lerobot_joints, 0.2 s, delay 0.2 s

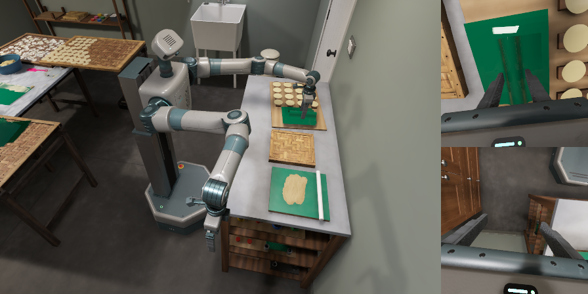R joints 104 4 87 90 76 92 86, 495 -637 1049, 0 0 -100, 0 100 0, 128. L joints 85 29 -79 52 81 -94 31, 787 325 912, 0 0 -100, -16 99 0, 51. Torso joints 670. Base. Camera 637 -1054 1971, -19 66 -72, 96 26 -1
{"right_j1.pos": 104.4, "right_j2.pos": 3.6, "right_j3.pos": 87.4, "right_j4.pos": 89.8, "right_j5.pos": 75.7, "right_j6.pos": 91.7, "right_j7.pos": 86.0, "right_grip.pos": 100, "left_j1.pos": 84.8, "left_j2.pos": 29.3, "left_j3.pos": -78.9, "left_j4.pos": 52.0, "left_j5.pos": 81.1, "left_j6.pos": -93.9, "left_j7.pos": 31.0, "left_grip.pos": 40, "t1.pos": 669.8, "forward.pos": 0.0, "left.pos": 0.0, "turn_left.pos": 0.0}

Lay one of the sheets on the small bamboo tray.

{"right_j1.pos": 104.4, "right_j2.pos": 3.6, "right_j3.pos": 87.4, "right_j4.pos": 89.8, "right_j5.pos": 75.7, "right_j6.pos": 91.7, "right_j7.pos": 86.1, "right_grip.pos": 100, "left_j1.pos": 84.8, "left_j2.pos": 29.1, "left_j3.pos": -78.9, "left_j4.pos": 51.6, "left_j5.pos": 81.0, "left_j6.pos": -93.9, "left_j7.pos": 30.8, "left_grip.pos": 25, "t1.pos": 669.7, "forward.pos": 0.0, "left.pos": 0.0, "turn_left.pos": 0.0}
